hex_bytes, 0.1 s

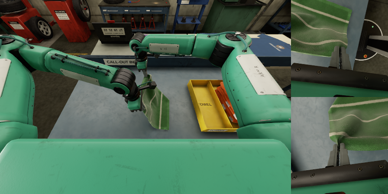R 1 453 484, 18 98 -1, -7 0 -100, 4. L -16 452 235, 29 96 0, -1 1 -100, 3. Base. Head 0 56. Camera 1496, 0 83 56, 100 0 0

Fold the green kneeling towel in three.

81C8037417FC8237F3FFF8597FD744800800800FFF800800800800800
